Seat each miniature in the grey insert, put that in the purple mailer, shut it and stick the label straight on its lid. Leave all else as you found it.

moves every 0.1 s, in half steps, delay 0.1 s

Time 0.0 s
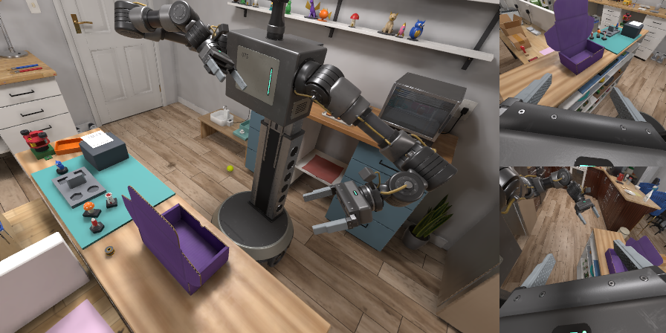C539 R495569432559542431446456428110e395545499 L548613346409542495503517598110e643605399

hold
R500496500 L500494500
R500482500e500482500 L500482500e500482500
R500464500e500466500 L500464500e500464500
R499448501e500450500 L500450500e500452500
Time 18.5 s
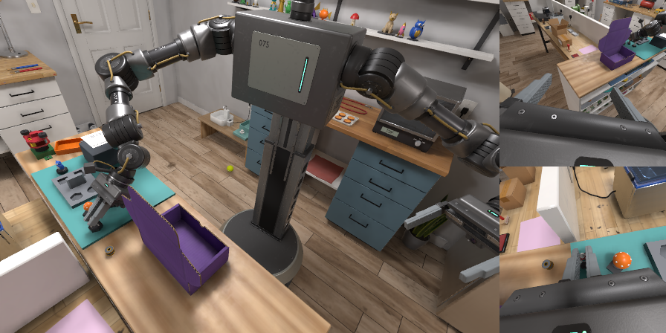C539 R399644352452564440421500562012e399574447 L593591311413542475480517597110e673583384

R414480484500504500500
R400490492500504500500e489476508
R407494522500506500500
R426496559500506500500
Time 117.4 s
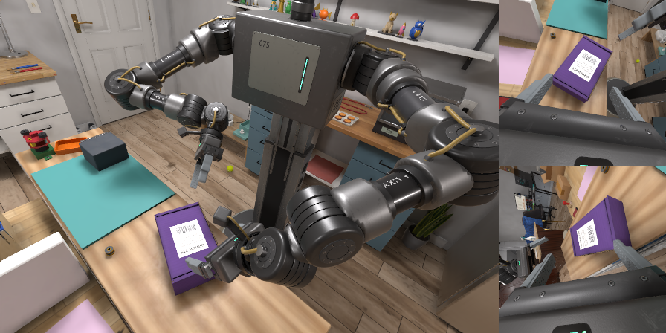C539 R474620370484554417467576556110e408584436 L492617321446568549568500574110e584547319

hold
hold
hold
hold
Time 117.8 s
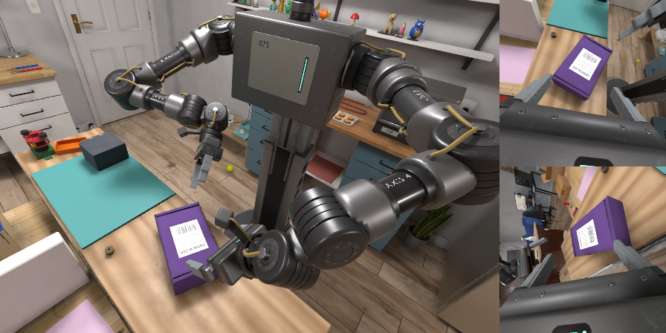C539 R474620370484554417467576556110e408584436 L492617321446568549568500574110e584547319

hold
hold
hold
hold
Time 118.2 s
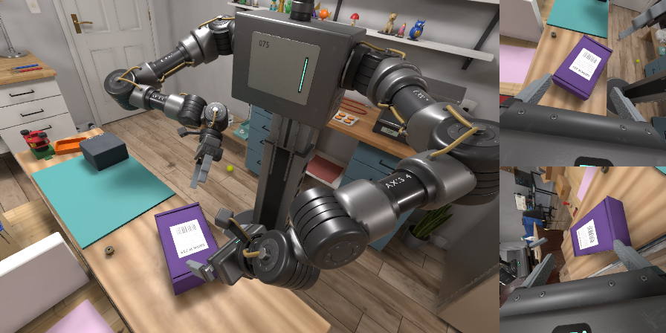C539 R474620370484554417467576556110e408584436 L492617321446568549568500574110e584547319

done
